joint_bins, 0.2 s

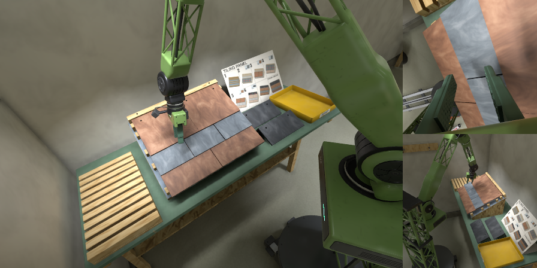R joints 4 34 122 31 27 -78, 721 4 181, 3 23 -97, 71 -69 -14, 45. Torso joints 721. Camera 339 489 712, 37 -66 -65, -92 -36 -15

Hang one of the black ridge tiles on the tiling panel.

138 126 129 162 144 100 132 128
